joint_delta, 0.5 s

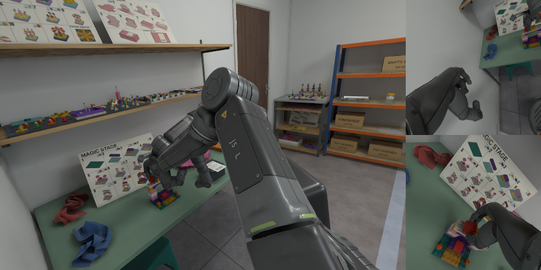R joints -15 127 29 116 80 -76 99, 498 -378 136, 0 0 -100, 65 -76 0, 26, tips 14 25 124, 23 66 125, 7 66 126, -10 43 56, -22 42 51. L joints 148 45 -66 108 113 -106 54, 339 150 402, 0 0 -100, -94 35 0, 28, tips 16 -17 106, 16 -77 107, 6 -44 74, -10 -40 66, -21 -39 60. Torso joints 150. Base. Camera 334 507 648, -12 -93 -34, -98 16 -9

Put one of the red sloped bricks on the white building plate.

R486500494504488509514485t502526492i498487496m499488496r500500500l501499501 L500500500500500500500499t500501500i500499500m500500500l500500500 B500500500
